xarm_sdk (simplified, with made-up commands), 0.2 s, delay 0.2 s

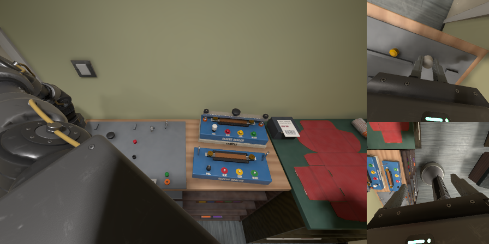R 371 -289 1365, 0 0 -100, -61 -79 0, 110. L 164 793 895, 0 0 -100, 70 72 0, 24. Head 40 49. Camera 111 51 1595, 51 42 -75, 64 -77 0
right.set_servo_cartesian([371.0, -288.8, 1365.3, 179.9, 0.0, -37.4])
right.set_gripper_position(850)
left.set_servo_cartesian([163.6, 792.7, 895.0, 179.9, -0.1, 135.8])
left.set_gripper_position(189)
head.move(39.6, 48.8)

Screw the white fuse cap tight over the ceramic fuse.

right.set_servo_cartesian([370.2, -289.9, 1365.2, 180.0, 0.0, -37.5])
left.set_servo_cartesian([198.9, 709.6, 921.4, 180.4, -0.1, 135.3])
left.set_gripper_position(142)
